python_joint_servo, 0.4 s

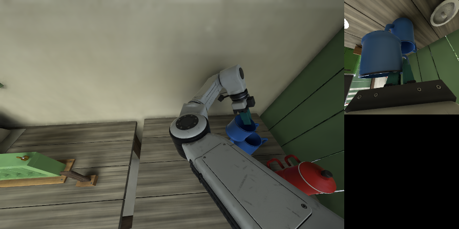R joints -24 66 84 68 -105 -92 92, 774 -220 226, -50 -40 -76, 69 -73 -7, 12. Torso joints 557. Base. Head -10 50. Camera 518 182 654, 63 -11 -77, -17 -98 0
arm.servo_j([-0.426, 1.157, 1.467, 1.189, -1.841, -1.612, 1.614])
arm.gripper.move(0.012)
torso.move(0.557)
base.move(0.000, 0.000, 0.000)
head.move(-0.174, 0.873)

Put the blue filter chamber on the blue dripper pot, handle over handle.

arm.servo_j([-0.397, 1.112, 1.432, 1.109, -1.903, -1.666, 1.771])
arm.gripper.move(0.000)
